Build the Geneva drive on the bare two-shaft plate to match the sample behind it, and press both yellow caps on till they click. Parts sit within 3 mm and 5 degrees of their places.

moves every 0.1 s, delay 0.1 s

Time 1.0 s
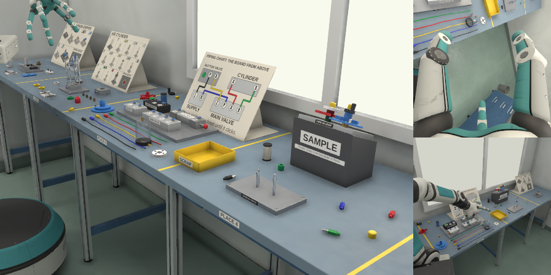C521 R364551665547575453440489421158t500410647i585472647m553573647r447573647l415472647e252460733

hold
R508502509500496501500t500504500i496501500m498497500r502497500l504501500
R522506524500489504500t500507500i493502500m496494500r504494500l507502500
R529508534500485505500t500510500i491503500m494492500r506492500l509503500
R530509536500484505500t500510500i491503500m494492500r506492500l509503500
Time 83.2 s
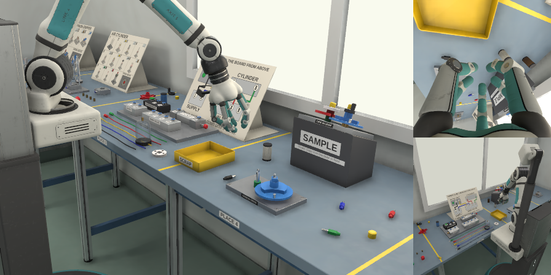C521 R523614590535594503594465498037t500473646i525492646m516522646r485522646l474491647e421493582

R478497550500487501500
R479497550500487500500
R478497549500487500500
R478497549500487500500
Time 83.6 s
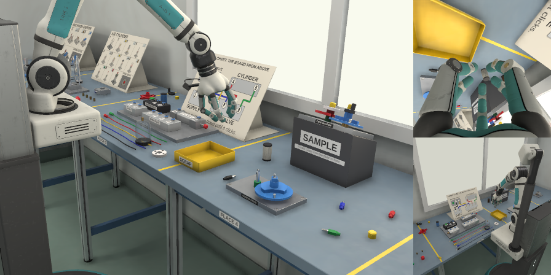C521 R514613612533594508592466517037t500473646i525492646m516522646r485522646l474491647e416491587

R479498550501487500500
R479498550501487501500
R478498549500487501500
R478498549500487500500
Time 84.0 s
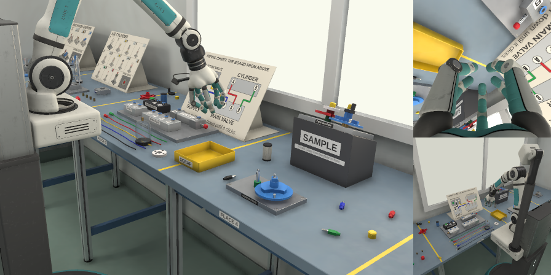C521 R504612635531594514587466535037t500473646i525492646m516522646r485522646l474491647e413490591

R479498549501487500500
R479498549501486500500
R478499549500486499500
R478499549501487499500
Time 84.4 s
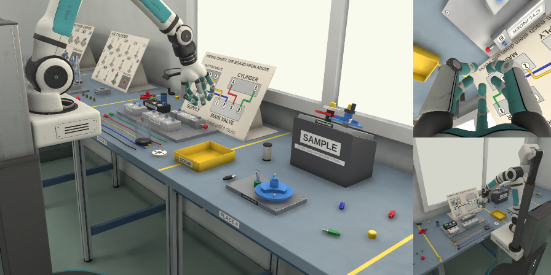C521 R495612657528594520578466552037t500473646i525492646m516522646r485522646l474491647e412491597

R479499549501487500500
R479498549501487500500
R479498549502487500500
R479498548502487500500
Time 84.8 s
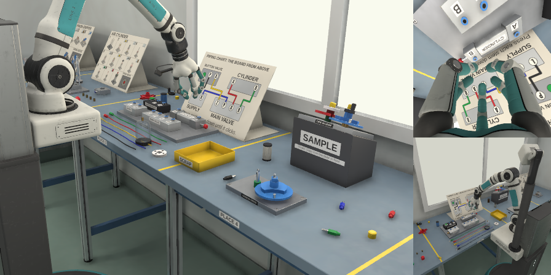C521 R485612680525594525566465566037t500473646i525492646m516522646r485522646l474491647e412493605

R480499546501487499500
R482499542500489498500
R485499533500491498500
R490499522500494499500
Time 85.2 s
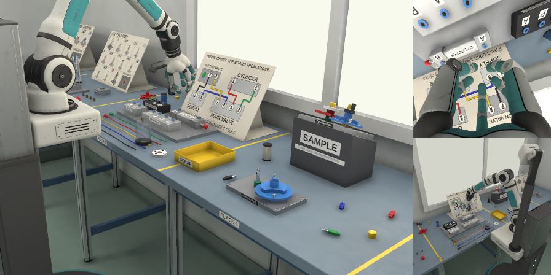C521 R476612700521593529552464577037t500473646i525492646m516522646r485522646l474491647e412497614

R495499510
hold
hold
hold
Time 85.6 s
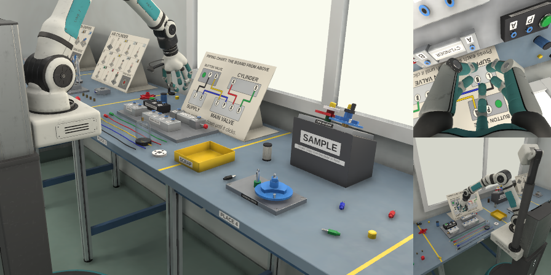C521 R473612707520593530548464580037t500473646i525492646m516522646r485522646l474491647e412498617

hold
R500499498
R501499497
hold
hold
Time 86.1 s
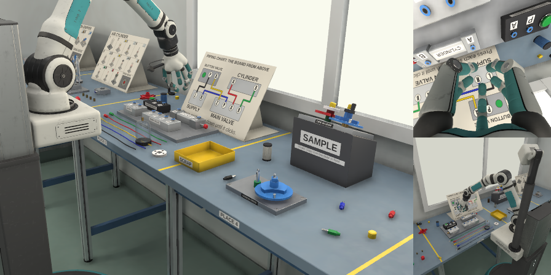C521 R473612706520593530548464580037t500473646i525492646m516522646r485522646l474491647e412498617

hold
B500501500
B500506500
B500515500
R499499500 B500525501
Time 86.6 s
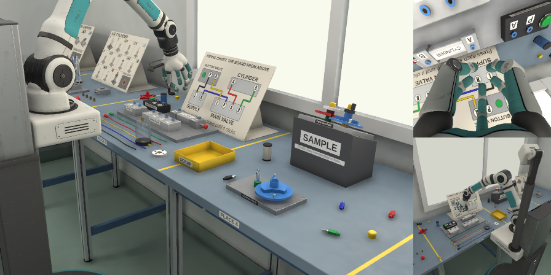C521 R473612707520593530548464580037t500473646i525492646m516522646r485522646l474491647e411498617

B500534501
B500542501
B500549501
B500555501
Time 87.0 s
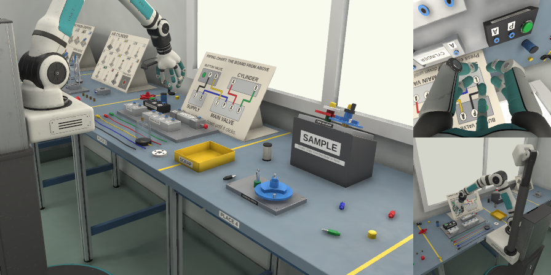C521 R464612718520593530548464580037t500473646i525492646m516522646r485522646l474491647e403498629

B500559501
B500562502
B500564502
B500564502
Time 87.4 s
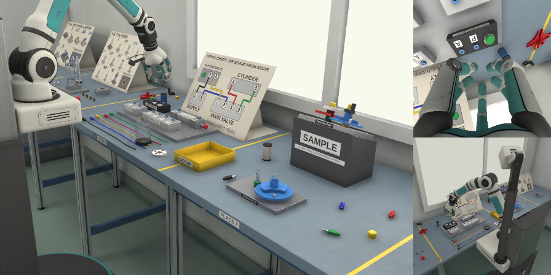C521 R448612739520593530547464580037t500473646i525492646m516522646r485522646l474491647e387498649

B500562502
B500559501
B500555501
B500550501
